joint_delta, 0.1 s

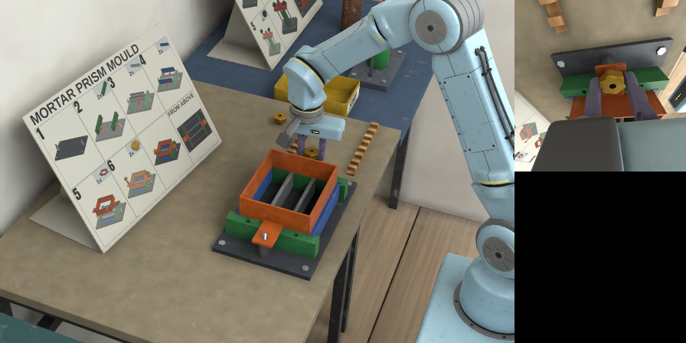R joints 24 27 8 108 -19 53 57, 511 -148 876, -1 0 -100, -100 -9 1, 32. Torso joints 414. Camera 102 1130 1893, 29 -72 -63, -92 -39 2

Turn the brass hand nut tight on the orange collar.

R451501423497549499717490
